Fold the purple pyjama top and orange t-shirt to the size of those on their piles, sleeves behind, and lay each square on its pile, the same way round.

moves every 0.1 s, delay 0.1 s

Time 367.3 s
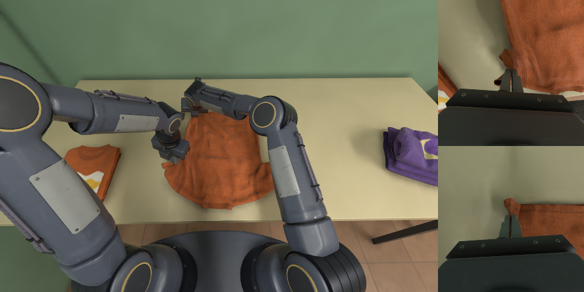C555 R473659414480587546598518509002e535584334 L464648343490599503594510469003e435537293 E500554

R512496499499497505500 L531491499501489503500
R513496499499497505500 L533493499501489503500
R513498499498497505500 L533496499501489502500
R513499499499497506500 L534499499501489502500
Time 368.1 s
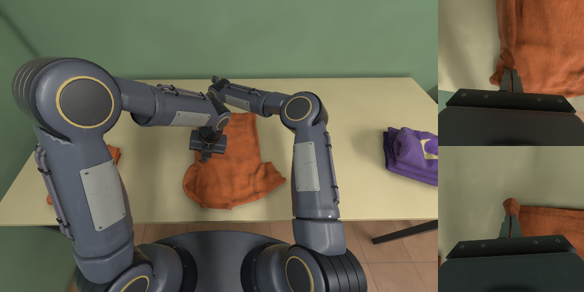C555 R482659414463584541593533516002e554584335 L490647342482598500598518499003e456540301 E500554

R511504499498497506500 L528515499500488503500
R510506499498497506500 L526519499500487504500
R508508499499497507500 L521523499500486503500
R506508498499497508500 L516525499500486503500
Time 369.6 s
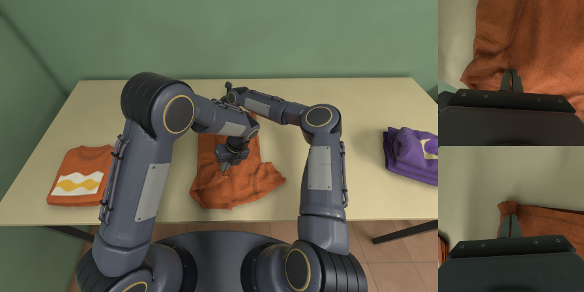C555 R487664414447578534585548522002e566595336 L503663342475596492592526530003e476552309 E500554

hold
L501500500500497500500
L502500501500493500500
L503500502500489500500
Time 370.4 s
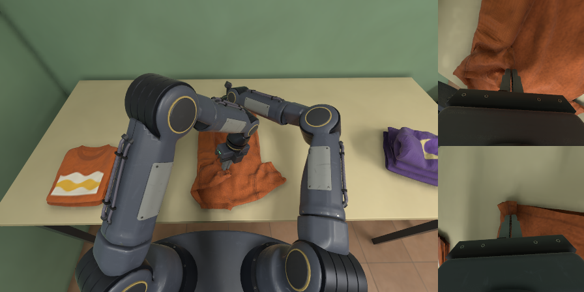C555 R487664414447577535585548522002e566595336 L506663343478597486583526550003e477554311 E500554

R501500499 L502503501500485500500
L502503500500488500500
L501502500501491500500
hold
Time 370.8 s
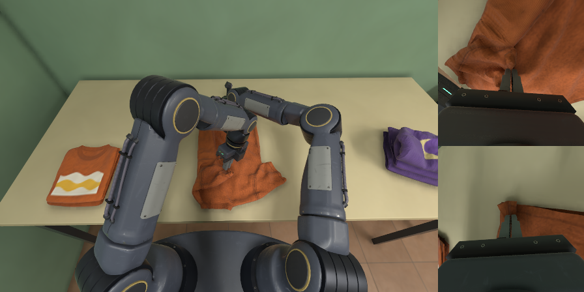C555 R487664414447577535585548521002e567595336 L506665344481597482571526565003e478556312 E500554

hold
L500499499500500500500
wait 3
R500500499500500500510 L499499499500500500510
R500500499500500500519 L500499500500500500518
R502498499 L501498501
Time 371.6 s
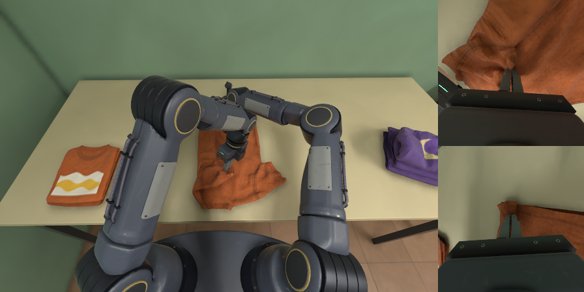C555 R488664414447577535585548521002e567595336 L507665344481597482569526567003e478556312 E500554

R504496498500499500522 L503496501500500500521
R508492498 L505492502
R510488499499500499507 L506489504500500499505
R511485499499502496500 L505487504501502498500
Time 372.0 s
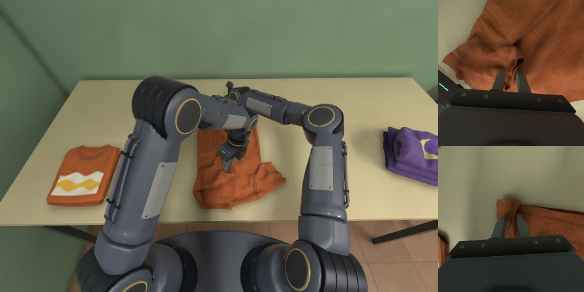C555 R491662414447578534585548522025e569593335 L509662346482597482570526567025e478555312 E500554

R509485499499503494500 L503487502503504497500
R508487498499503492500e494485497 L501487501504505496500
R509487498499503492503 L501486501503504496503
R509486498500504492500 L501485501503504496500e487492496
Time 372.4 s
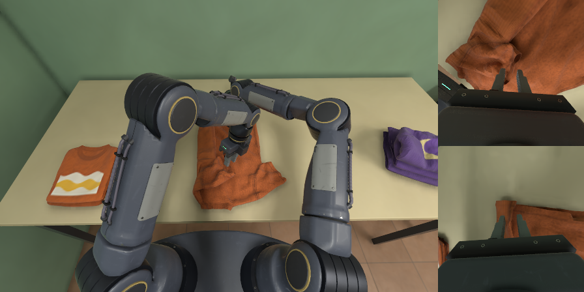C555 R495656414457583535590539517028e567586334 L510657347486598487575519564028e475552309 E500554

R509485498500504491500 L501485501503505496500
R507485497499503491500 L500485501504505496500
R507486498499503492500 L500485500504505496500
R506488498499503494500 L500487499503504497500
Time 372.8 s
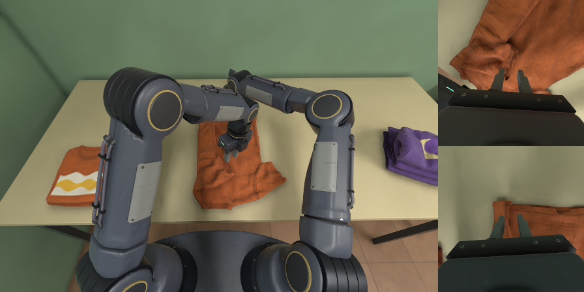C555 R498651413468588536595530513028e563579332 L510651348490599492579513560028e470547306 E500554

R504491498499502495503 L500490499502502498503
R502495498 L500495499
hold
hold
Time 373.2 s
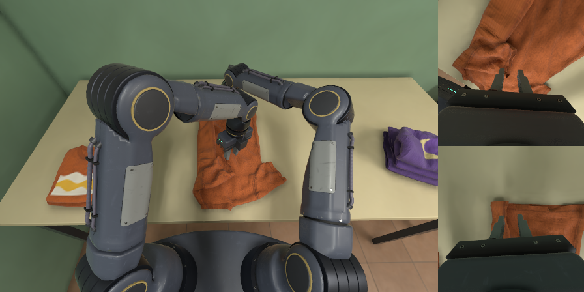C555 R500648413474590536596524510031e562576331 L510648348492600495581509558031e468546305 E500554

hold
hold
hold
R510498497499500498500 L495498499500502499500
R523497495498500497500 L489497500501503499500
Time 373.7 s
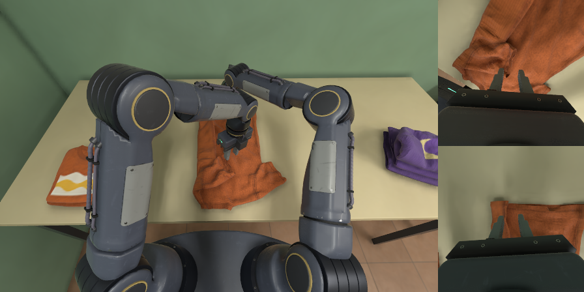C555 R501648412475590535597523510031e562576331 L510648348493600495582509557031e468545305 E500554

R536495491497500495500 L483495501503505499500
R544493487497500494500 L481494502504506499500
R546494483496500493500 L481494504503506499500
R545495481495500492500e522489488 L484495506503506499500
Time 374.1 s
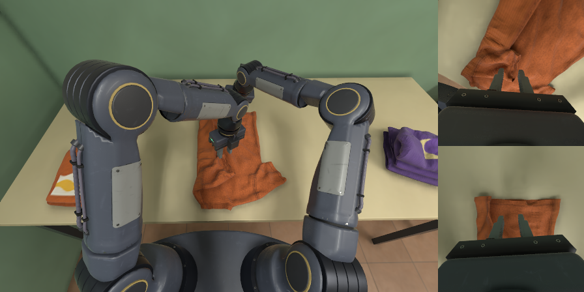C555 R521646407483594530599515509031e571571326 L502646349494600500587505550031e462542302 E500554

R542496479495500492500 L486496507503507499500
R538496478495500493500 L489496508504507499500
R535497477495500493500 L492497509504506499500
R533497475495499492500 L495497512504506499500
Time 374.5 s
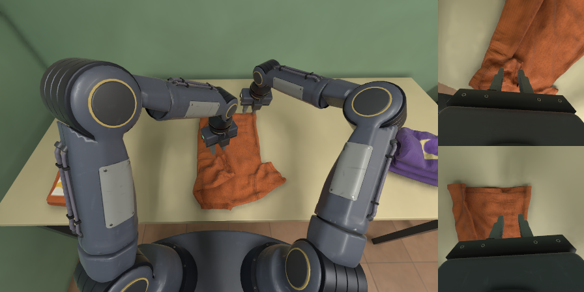C555 R535645399492597524599506508031e578565320 L498645353496600505591501542031e458541302 E500554

R529498474496498494500 L497498515505507500500
R527499471495496496500 L500499519506508501500
R526500466495494497500 L504499528507508501500
R525500462495493498500 L507499537508508502500
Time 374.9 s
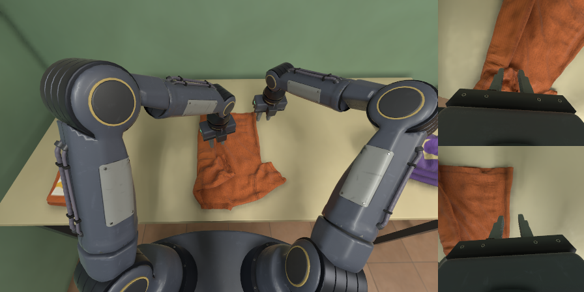C555 R547645387498598518599500514031e585560312 L498645362496599513595499532031e458543304 E500554

R524500457495493499500e521489474 L509499547509508502500
R521500456494493499500 L512500551509508502500
R517501457494492499500 L514500552509508502500
R512501460494492499500 L516499549509508502500
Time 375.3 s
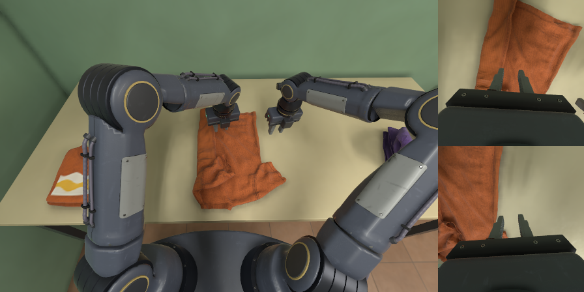C555 R556645369498599510597500524031e592554301 L503645382496597526598499520031e464550312 E500554

R507502465495493499500 L517499543509507502500
R502502470496493499500 L519500536508506501500
R500503473497493499500 L524503532508506500500
R498504475498494499500 L528505530507505500500
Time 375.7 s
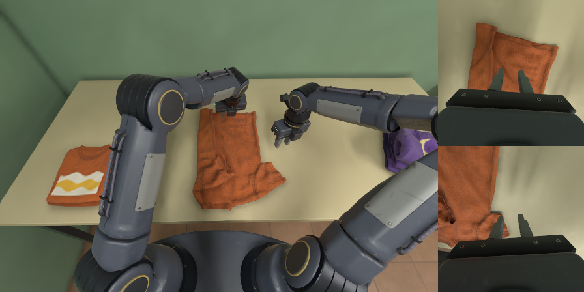C555 R558646356498600504594500534031e593550294 L511645399497593537599499511031e472560318 E500554

R497506477498495499500 L533507527507505500500
R496507479498495499500 L536509525507505500500
R494508481498494499500 L540511522506505500500
R492507483499494499500e502502501 L541511520506504500500
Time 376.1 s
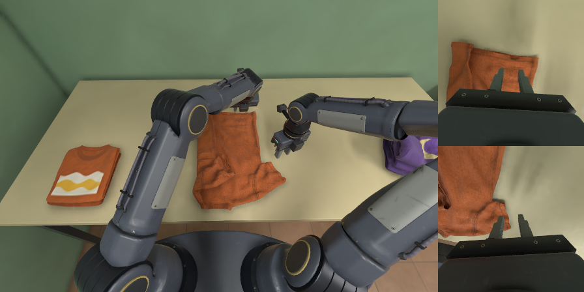C555 R557650347500600501591500542031e593549291 L526649410499589545600499504031e482574323 E500554

R491506487499495500500 L536510516505503500500
R492505492499497500500 L526507510504503500500
L514504504
R497500498 L504500501
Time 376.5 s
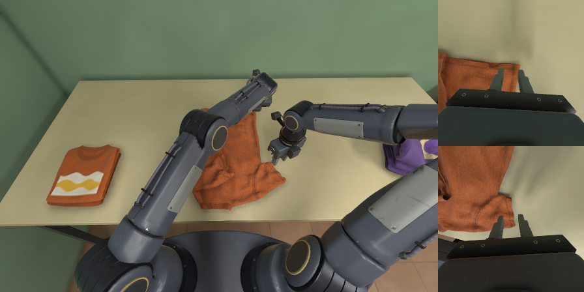C555 R554652344500600500589500547031e593549292 L538653415500587549600500500031e491588324 E500554

hold
hold
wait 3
L499499498
hold
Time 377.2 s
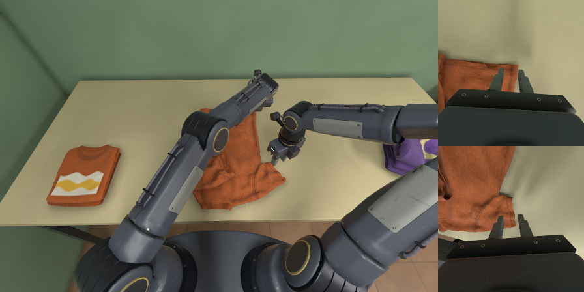C555 R554652344500600500589500546031e593549292 L539653415501587549600499500031e491588324 E500554

hold
hold
R501502496500499500500 L500501498
R502506493 L501504497501500500500
R504510490500498500500 L503509496
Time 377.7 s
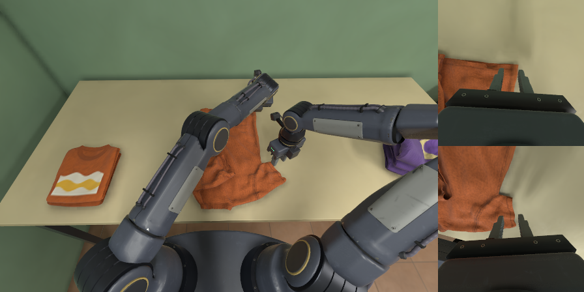C555 R554653342500600500588500547031e594549292 L539654415501587550600499500031e492588324 E500554

R504513489500497500500 L504511496
R505516490 L504514496
R504517492500498500500 L503514497500499501500
R502517494 L501515498
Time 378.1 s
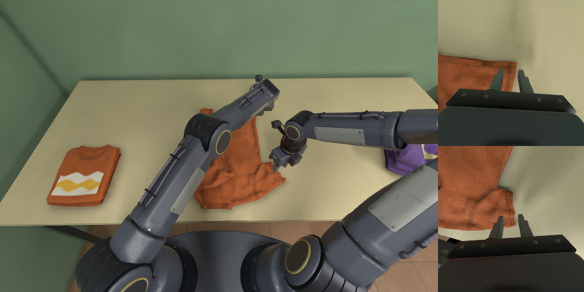C555 R556659339500600500587500550031e595551293 L541659414500587550600500500031e493591324 E500554

R502517494 L501515497501500500500
R501515496 L500512498
R500510497 L500508498
R499505499 L499504499
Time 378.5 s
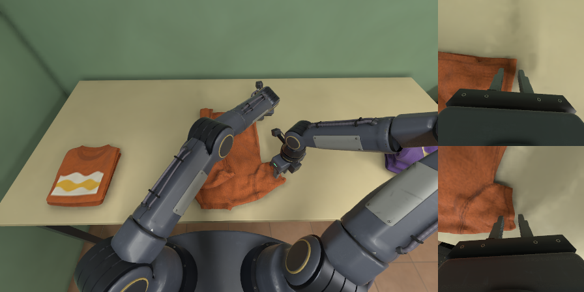C555 R557666337500600500586500551031e596553296 L541665413500586551600500500031e494594324 E500554

hold
hold
L499499498
hold
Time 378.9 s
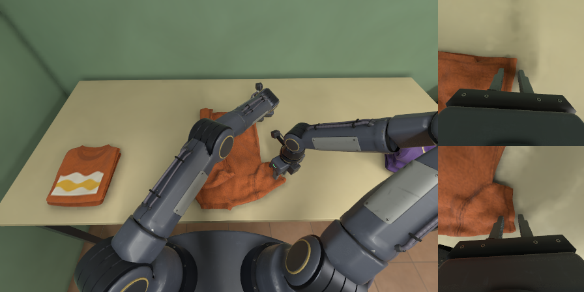C555 R557667337500600500586500551031e596554296 L541666413500586551600500500031e494594324 E500554

hold
hold
R499500499 L498500500500500501500
R499501499499500501500 L498501500
R499502498 L498502500500500501500
